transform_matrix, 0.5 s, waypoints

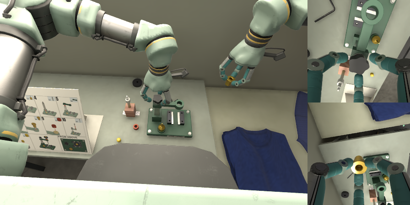R 486 -267 254, 0 0 -100, -77 64 0, 24, tips 0 -20 146, 18 10 146, -17 10 146. L 426 4 191, 0 0 -100, -72 -69 0, 45, tips 0 31 146, 27 -15 146, -27 -16 147. Base. Head 3 56. Camera 98 2 650, 55 3 -83, 5 -100 0
right matrix: -0.643 -0.766 0.004 0.486 -0.766 0.643 0.001 -0.267 -0.003 -0.002 -1.000 0.254; gripper: 0.024; thumb: 0.000 -0.020 0.146; index: 0.018 0.010 0.146; middle: -0.017 0.010 0.146
left matrix: 0.694 -0.720 0.002 0.426 -0.720 -0.694 0.004 0.004 -0.002 -0.004 -1.000 0.191; gripper: 0.045; thumb: 0.000 0.031 0.146; index: 0.027 -0.015 0.146; middle: -0.027 -0.016 0.147
base: 0.000 0.000 0.000
head: 0.051 0.978

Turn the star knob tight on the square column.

right matrix: -0.643 -0.766 0.004 0.486 -0.766 0.643 0.002 -0.268 -0.004 -0.002 -1.000 0.254; gripper: 0.009; thumb: 0.000 -0.008 0.140; index: 0.005 0.002 0.140; middle: -0.001 0.001 0.139
left matrix: 0.898 0.441 0.000 0.426 0.441 -0.898 0.001 0.004 0.001 -0.001 -1.000 0.190; gripper: 0.046; thumb: 0.000 0.030 0.146; index: 0.026 -0.016 0.146; middle: -0.027 -0.016 0.146
